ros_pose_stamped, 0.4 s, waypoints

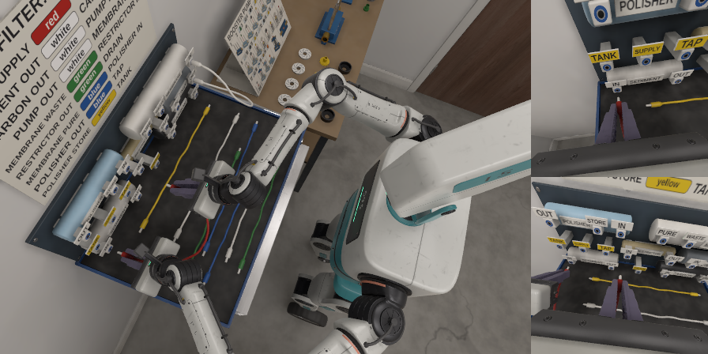R 586 114 169, 71 0 -70, 1 -100 0, 11. L 646 308 65, 71 0 -71, 0 -100 0, 12. Base. Camera 343 349 1030, 5 -38 -92, -93 -36 10
right_pose: {position: {x: 0.5859, y: 0.1141, z: 0.1695}, orientation: {x: -0.923, y: -0.002, z: -0.384, w: 0.001}}
right_gripper: {position: 0.0107}
left_pose: {position: {x: 0.6464, y: 0.3082, z: 0.0650}, orientation: {x: 0.924, y: 0.001, z: 0.382, w: 0.001}}
left_gripper: {position: 0.0124}
base: {forward: 0.0000, left: 0.0000, turn_left: 0.000}

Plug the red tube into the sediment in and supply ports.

right_pose: {position: {x: 0.5859, y: 0.1140, z: 0.1695}, orientation: {x: -0.923, y: -0.002, z: -0.384, w: 0.001}}
right_gripper: {position: 0.0003}
left_pose: {position: {x: 0.6687, y: 0.3095, z: 0.0652}, orientation: {x: 0.924, y: 0.005, z: 0.383, w: 0.001}}
left_gripper: {position: 0.0000}
base: {forward: 0.0005, left: 0.0000, turn_left: 0.001}
